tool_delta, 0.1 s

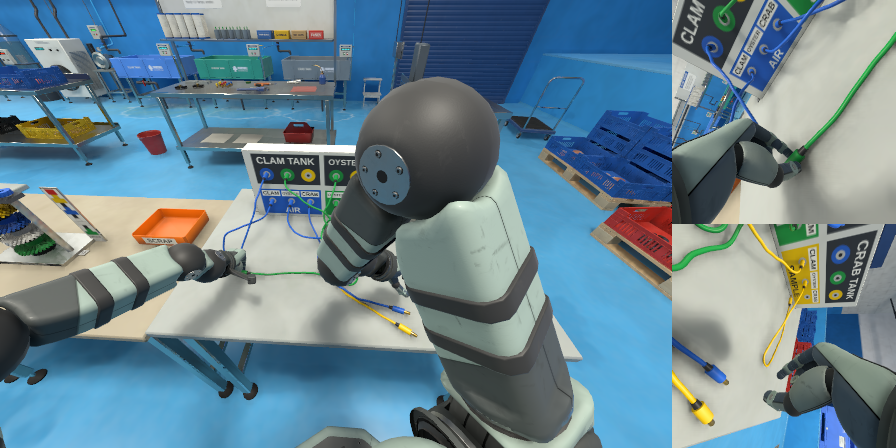R 172 465 298, 48 82 -30, 58 -4 82, 11, tips 13 23 105, 12 56 105, 5 37 62, -9 33 56. L -280 552 407, -11 99 7, 2 7 -100, 2, tips 13 -30 104, 13 -50 105, 6 -38 53, -8 -36 46. Base. Head -27 41. Camera 1371, 0 66 75, 100 0 0

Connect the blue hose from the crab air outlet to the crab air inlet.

R500500500500500500499t500499499i500500500m500500500r500500500 L503499503500500500498t502482492i503519492m500500500r500500500 B500500500
